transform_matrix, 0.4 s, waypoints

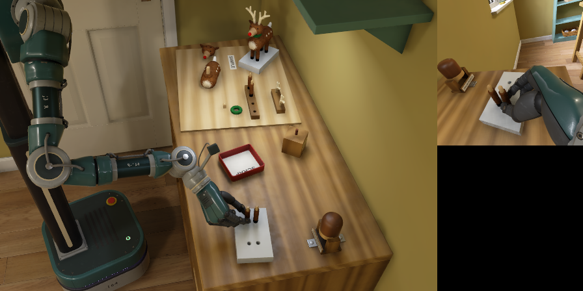R 360 -645 48, 70 -34 -63, -41 -91 3, 2, tips 17 34 124, 17 57 125, 7 45 63, -11 43 56, -22 42 51. Base. Camera -16 -1207 1028, 32 61 -72, 88 -47 0
matrix: 0.583 -0.409 0.702 0.360 -0.233 -0.912 -0.338 -0.645 0.779 0.034 -0.627 0.048; gripper: 0.002; thumb: 0.017 0.034 0.124; index: 0.017 0.057 0.125; middle: 0.007 0.045 0.063; ring: -0.011 0.043 0.056; little: -0.022 0.042 0.051
base: 0.000 0.000 0.000

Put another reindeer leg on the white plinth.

matrix: 0.584 -0.410 0.700 0.360 -0.234 -0.912 -0.338 -0.645 0.777 0.033 -0.629 0.048; gripper: 0.003; thumb: 0.017 0.033 0.124; index: 0.017 0.058 0.125
